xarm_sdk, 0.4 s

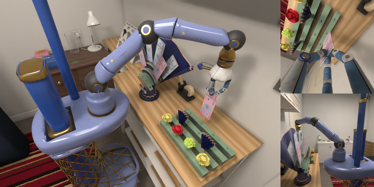R 553 -306 272, 0 1 -100, 100 0 0, 0, tips 0 -8 146, 6 4 146, -5 4 146. Base. Camera -6 -645 754, 34 68 -65, 89 -46 -2
arm.set_servo_cartesian([552.6, -306.4, 272.0, -179.8, -0.5, 90.2])
arm.set_gripper_position(0)
arm.move_thumb(0.0, -8.5, 146.3)
arm.move_index(6.0, 3.9, 145.9)
arm.move_middle(-5.3, 4.0, 145.7)
base.move(0.0, 0.0, 0.0)

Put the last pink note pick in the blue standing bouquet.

arm.set_servo_cartesian([539.9, -295.4, 297.8, -179.8, -0.5, 90.2])
arm.set_gripper_position(6)
arm.move_thumb(0.0, 4.3, 139.2)
arm.move_index(-8.7, -5.1, 135.8)
arm.move_middle(8.7, -4.9, 135.7)
base.move(0.0, 0.1, 0.0)
